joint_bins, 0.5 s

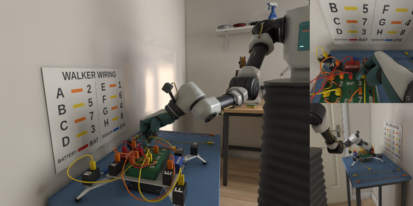R joints 39 0 50 -40 -57 106, 680 -323 95, 55 7 -83, 13 -99 1, 0, tips -2 54 115, 21 31 114, 7 46 62, -10 43 56, -22 42 51. Torso joints 399. Base. Camera 1025 112 324, -67 -72 -16, -73 69 -4

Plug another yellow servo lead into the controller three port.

128 128 128 128 128 128 1 127 117 134 126 138 135 128 128 128 128 128 128 128 128 127 128 128 128 128
